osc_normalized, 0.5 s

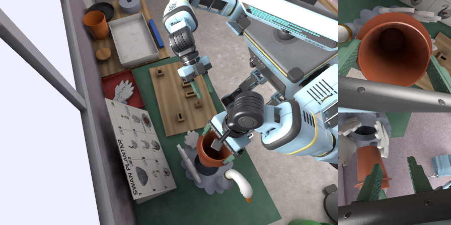R 497 29 326, -5 76 -65, -100 -7 -1, 40. L 584 226 345, 28 3 -96, 6 -100 -1, 100. Base. Camera 772 317 992, -16 -38 -91, -87 48 -5

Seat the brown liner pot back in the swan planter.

[-0.003, -0.016, 0.003, 0.004, -0.003, -0.003, 0.27, 0.073, 0.010, -0.109, -0.005, 0.092, 0.002, -0.64, 0.000, 0.000, 0.000]
